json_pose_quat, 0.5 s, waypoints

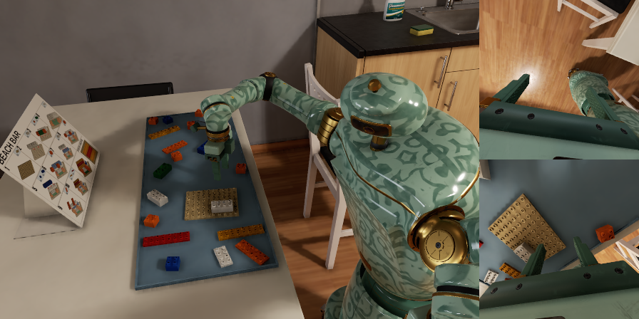R 492 -339 81, 0 1 -100, -56 -83 -1, 55. L 351 432 195, 0 0 -100, 0 -100 0, 110. Base. Camera 657 638 792, -19 -81 -56, -97 26 -5
{"right": {"position": [0.492, -0.339, 0.081], "rotation": [0.006, -0.956, 0.295, 0.002], "gripper": 0.055}, "left": {"position": [0.351, 0.432, 0.195], "rotation": [0.001, 1.000, 0.000, 0.000], "gripper": 0.110}, "base": [0.000, 0.000, 0.000]}

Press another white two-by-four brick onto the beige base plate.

{"right": {"position": [0.459, -0.478, 0.084], "rotation": [0.001, -0.847, 0.531, 0.000]}, "left": {"position": [0.351, 0.433, 0.195]}}
